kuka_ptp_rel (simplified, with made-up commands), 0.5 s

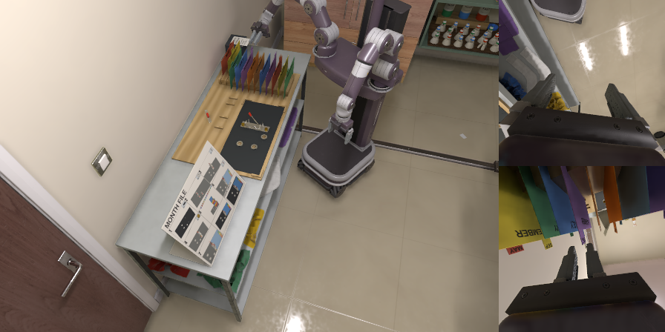R joints 87 36 31 81 -114 -86 34, 284 -538 198, 90 35 -27, -35 93 6, 20. L joints 7 13 34 102 0 32 -7, 403 228 114, 0 0 -100, 0 100 0, 94. Torso joints 686. Base. Camera 1416 864 1482, -34 -47 -81, -75 65 -6

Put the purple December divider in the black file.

R: PTP_REL {A1 -0.54, A2 15.77, A3 -1.89, A4 -13.49, A5 -7.29, A6 0.75, A7 -6.90}
L: PTP_REL {A1 0.14, A2 0.03, A3 0.02, A4 -0.01, A5 0.08, A6 -0.04, A7 -0.21}
